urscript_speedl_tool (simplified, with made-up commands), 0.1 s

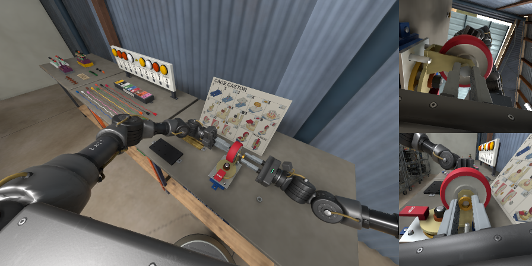R 198 485 319, -77 0 63, 61 -27 75, 22. L 128 486 377, 78 0 -62, 0 -100 -1, 18. Base. Camera 597, 0 72 70, 100 0 0

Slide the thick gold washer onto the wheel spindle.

right: speedl(in_tool([0.003, 0.004, 0.053, 0.00, 0.00, 0.00]), a=5)
right: rq_move(213)
left: speedl(in_tool([0.000, 0.000, 0.000, 0.00, 0.00, 0.00]), a=5)
left: rq_move(233)
set_base([0.000, 0.000, 0.00])
